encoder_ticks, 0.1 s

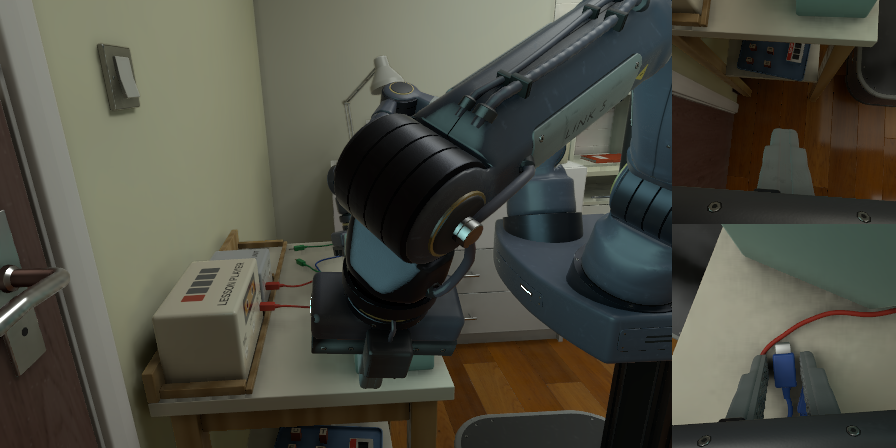R joints 21 63 48 97 123 -59 -66, 454 -55 767, -14 24 -96, 87 49 -1, 26. L joints 31 32 -2 71 9 76 53, 489 426 913, 9 -43 -90, -100 -1 -9, 0. Torso joints 452. Base. Camera 513 771 1176, 0 -95 -31, -100 1 -5
2292,2770,2590,3146,3445,1376,1297,26,2405,2416,2022,2853,2151,2912,2654,0,452,0,0,2048

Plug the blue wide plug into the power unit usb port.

2297,2770,2591,3143,3446,1374,1290,26,2405,2416,2022,2853,2151,2912,2654,0,452,0,0,2048
